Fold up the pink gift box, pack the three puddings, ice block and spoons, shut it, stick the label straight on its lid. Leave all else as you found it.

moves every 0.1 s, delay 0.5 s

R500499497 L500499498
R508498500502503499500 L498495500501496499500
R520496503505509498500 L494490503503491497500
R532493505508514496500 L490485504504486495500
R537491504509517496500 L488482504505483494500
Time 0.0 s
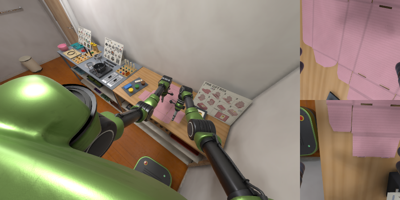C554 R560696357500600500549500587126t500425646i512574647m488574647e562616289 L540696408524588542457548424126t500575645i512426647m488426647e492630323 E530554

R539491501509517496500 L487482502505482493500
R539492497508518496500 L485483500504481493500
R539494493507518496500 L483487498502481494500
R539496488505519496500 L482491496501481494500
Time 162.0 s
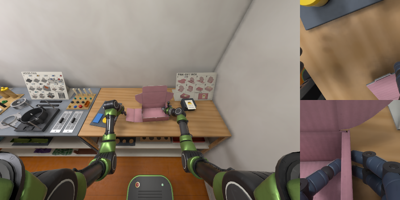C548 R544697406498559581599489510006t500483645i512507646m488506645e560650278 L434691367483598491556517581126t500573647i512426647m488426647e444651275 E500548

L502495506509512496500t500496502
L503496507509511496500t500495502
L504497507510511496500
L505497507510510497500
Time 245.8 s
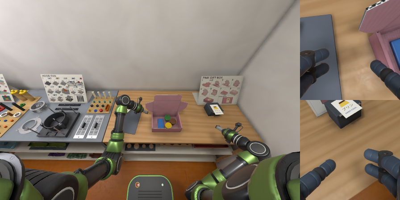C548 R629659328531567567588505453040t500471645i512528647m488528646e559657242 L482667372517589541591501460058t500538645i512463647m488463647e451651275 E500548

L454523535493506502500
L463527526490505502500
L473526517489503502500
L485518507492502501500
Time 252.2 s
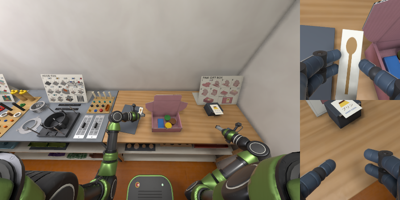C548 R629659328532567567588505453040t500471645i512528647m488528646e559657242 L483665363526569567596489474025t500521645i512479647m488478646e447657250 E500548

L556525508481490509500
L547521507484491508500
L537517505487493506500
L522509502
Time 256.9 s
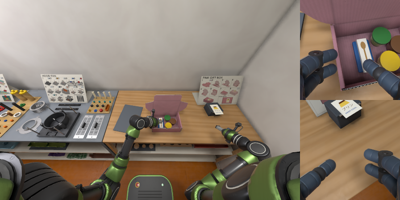C548 R629659328531567567588505453040t500471645i512528647m488528646e559657242 L510667351519575563596499472036t500527645i512474646m488474646e450657247 E500548

hold
B498497500
B491489501
B482478502
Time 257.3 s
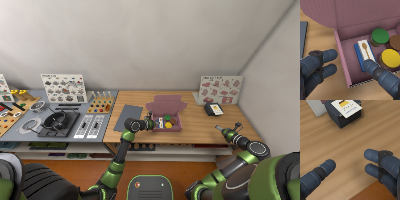C548 R629659328532567567588505453040t500471645i512528647m488528646e559657242 L507665349523570567594501467036t500527645i512474646m488474646e448657242 E500548

B473466502
B467458502
B463453502
B463452503
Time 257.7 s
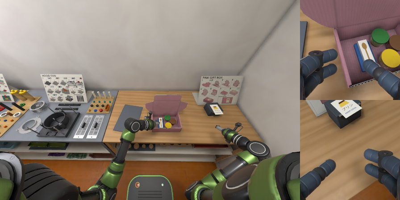C548 R629659328532567567588505453040t500471645i512528647m488528646e559657242 L507665349523570567594500467036t500527645i512474646m488474646e448657242 E500548

B465455503
B470462502
B476471501
B485481501
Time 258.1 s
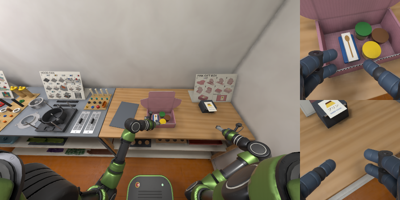C548 R629659328532567567588505453040t500471645i512528647m488528646e557657244 L507665348523570567594501467036t500527645i512474646m488474646e446657244 E500548

hold
hold
hold
hold
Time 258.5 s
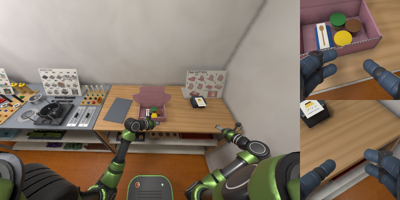C548 R628659329531567567588505454040t500471645i512528647m488528646e556657245 L506665349523570567595501467036t500527645i512474646m488474646e445657244 E500548

hold
hold
hold
hold
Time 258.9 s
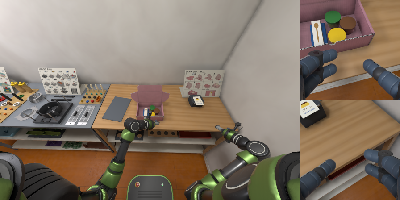C548 R628659328531567567588505454040t500471645i512528647m488528646e558657243 L506665349523570567595501467036t500527645i512474646m488474646e447657242 E500548

hold
hold
hold
hold
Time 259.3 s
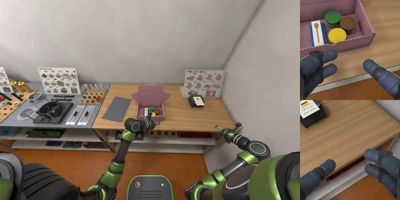C548 R629659328531567567588505453040t500471645i512528647m488528646e559657243 L507665349523570567594501467036t500527645i512474646m488474646e447657242 E500548

hold
R499502499 L499502499
R499508499e500508500 L499508499e500508500
R499512499e500514500 L499513499e500514501
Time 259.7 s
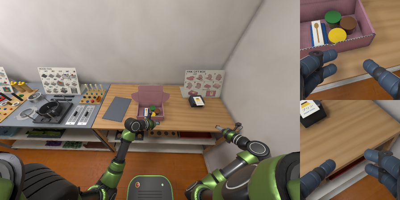C548 R629659328532567567588505453040t500471645i512528647m488528646e559657242 L507665349523570567594501467036t500527645i512474646m488474646e448657242 E500548

R499512499e501515501 L499512499e500515501
hold
hold
hold
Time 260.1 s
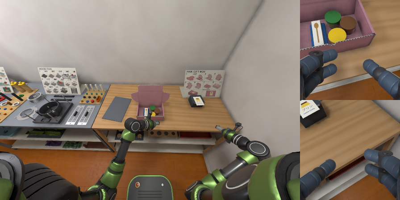C548 R629659328532567567588505453040t500471645i512528647m488528646e559657242 L507666349523570567594501467036t500527645i512474646m488474646e448657242 E500548

L500500499
hold
hold
R490499510502495500500t500496500i500504500m500503500 L498486504501500501500t500504500i500496500m500496500
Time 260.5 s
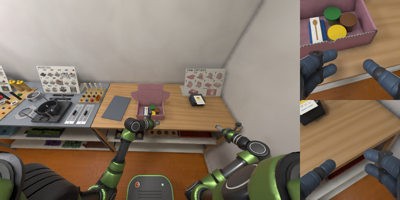C548 R629659328531567567588505453040t500471645i512528647m488528646e559657242 L507665349523570567594501467036t500527645i512474646m488474646e448657242 E500548

R480499522504489500500t500495500i500505500m500505500 L496471509502500503500t500512500i500488500m500487500
R469499535507483500500 L494457518505499505500t500516500i500484500m500483500
R463499542508480500500 L492451526506498507500i500487500
R459499546509478500500 L490450534508498509500m500493500
R458499547509478501500 L489451539509498511500
R458499547510477501500 L488454541510498512500
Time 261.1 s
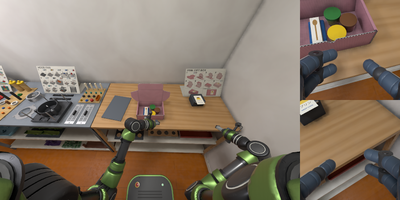C548 R628659329531567568589505454041t500470645i512529647m488529646e559657242 L507665349523570567594501467037t500528645i512473647m488474646e448657243 E500548

R458499547510477501500 L487455543510498513500
R458498547510477500500 L487455543510498512500
R458498548510477500500 L487455543510498512500
R457499548509477500500 L487455543510497512500
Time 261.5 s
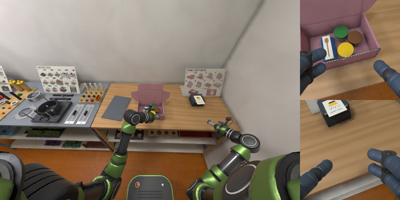C548 R617659342515561578596508475049t500466645i512532647m488533646e562657245 L504649357517567572595510469068t500543645i512458647m488458646e452656254 E500548

R457499548509477500500 L487454542510497512500
R457499548509477501500 L488453541510498512500
R458498548509477501500 L488454541510498511500
R458498548509477501500 L490463546508498510500
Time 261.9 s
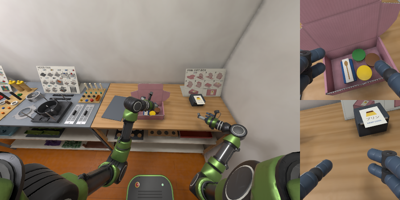C548 R602659359493552585599510502049t500466645i512533647m488533646e567656251 L500634372506560579592527473069t500544645i512458647m488458646e458652270 E500548

R458498548510478500500 L491475552507498508500
R458499548509478500500 L494493555
R460499546509479500500 L496508554
R465498540507482500500 L498515546
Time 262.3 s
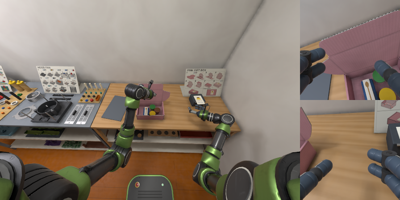C548 R587658375470543585595508529049t500466645i512533647m488533646e572653263 L496619387496551586588542479069t500544645i512458647m488458646e463644285 E500548

R472498530506486500500 L499514536
R483498517504491500500 L499509521
R491498507
hold
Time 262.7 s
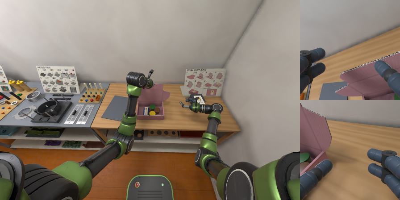C548 R572658392448534579584505553049t500466645i512533647m488533646e577646280 L493609404489543589584552485069t500544645i512458647m488458646e465636297 E500548

hold
hold
hold
hold
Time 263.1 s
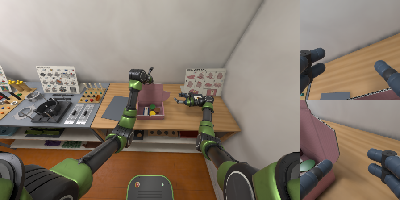C548 R562658403434527570573500568049t500466645i512533647m488533646e580637295 L492614417489543590584553485069t500544645i512458647m488458646e465631302 E500548

L499507499
L498513498
L498517495
L498515491
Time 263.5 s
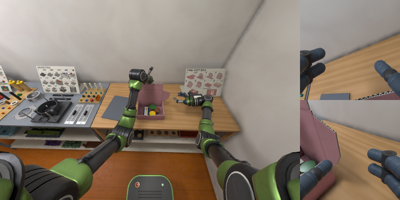C548 R562658404433527569572500569049t500466645i512533647m488533646e580636297 L492614418489543590584553485069t500544645i512458647m488458646e465631303 E500548

L499510484501500500500
L499506478
L499502474
L498502472
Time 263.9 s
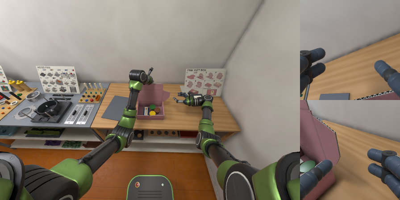C548 R562658404433527569572500569049t500466645i512533647m488533646e580636296 L492616418489543590584553485069t500544645i512458647m488458646e464632302 E500548

L498502475503502500500
L498503478506504499500t500501500
L498504480509506499500
L498506481511507498500
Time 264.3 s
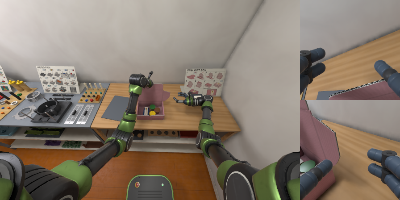C548 R562658404433527569572500569049t500466645i512533647m488533646e580636296 L492620414489542590584553485069t500543645i512458647m488458646e464636297 E500548

L498508482513508498500t500502500
L498510483515509498500
L498514483517510498500
L498518483518512498500
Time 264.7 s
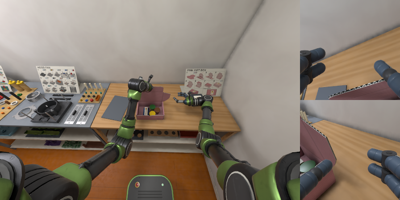C548 R562658404433527569572500569049t500466645i512533647m488533646e580636297 L492621406491540591584553485069t500543645i512458647m488458646e462641291 E500548

L498525485519512498500t500504500
L497533488519512498500t500506501
L497540492518511499500t500508501
L497543497517510499500t500509501
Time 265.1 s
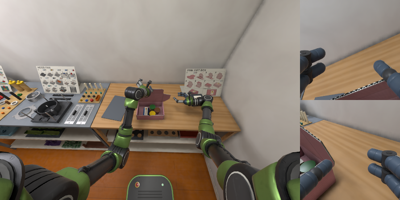C548 R562658404433527569572500569049t500466645i512533647m488533646e580636297 L493622400500526596584552485068t500542645i512458647m488458646e458647281 E500548

L498538501516508499500t500508500
L498535504514507499500
L499532507511505499500
L499526508508504499500
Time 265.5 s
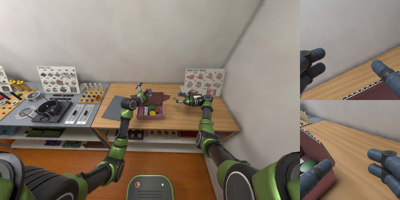C548 R562658405433527570572500569049t500466645i512533647m488533646e580635298 L493626395515505599585551484064t500539645i512458647m488458646e453653268 E500548

L499507503502501500500t500502499
L499486496497497502500
L499469489492494503500t500502499
L499461484489493503500t500501500
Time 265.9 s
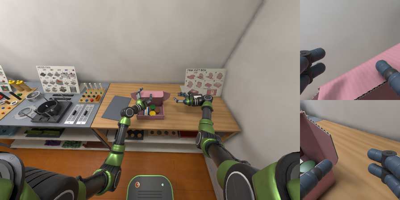C548 R562658404433527569572500569049t500466645i512533647m488533646e580635297 L493639394526487596584552484072t500546646i512458647m488458646e451655260 E500548

L496460480486493502500t500500501
L490465478484493501500t500499500
L475485486483499498500t500498500
L460506496484505494500t500497500
